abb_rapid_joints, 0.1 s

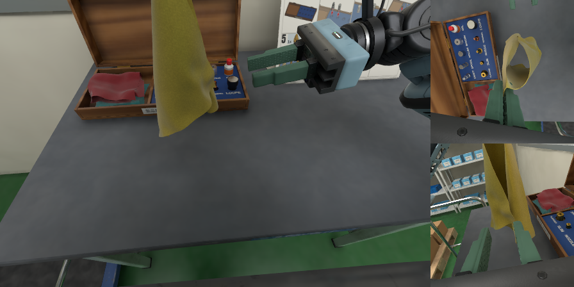R joints 103 54 -53 115 -48 49 -44, 482 -88 199, 1 97 -22, 100 -1 0, 33. L joints 161 13 -81 72 -68 107 -47, 517 43 336, 18 -8 -98, -91 36 -20, 2. Torso joints 262. Base. Head -4 53. Camera 231 -5 353, 60 -4 -80, -7 -100 0
T_ROB_R: MoveAbsJ [103.3,54.2,-52.8,114.6,-47.5,48.6,-44.4], vmax, fine, tool0;
T_ROB_R: g_MoveTo 32.6;
T_ROB_L: MoveAbsJ [161.4,13.5,-80.6,71.7,-68.3,107.3,-46.5], vmax, fine, tool0;
T_ROB_L: g_MoveTo 1.7;
Set_torso [261.7];
Set_base [0.0,0.0,0.0];
Set_head [-4.0,53.1];

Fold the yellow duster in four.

T_ROB_R: MoveAbsJ [102.5,54.3,-52.6,114.9,-47.4,48.0,-45.0], vmax, fine, tool0;
T_ROB_L: MoveAbsJ [161.2,13.3,-80.8,70.9,-67.7,106.6,-52.3], vmax, fine, tool0;
T_ROB_L: g_MoveTo 0.3;
Set_torso [263.0];
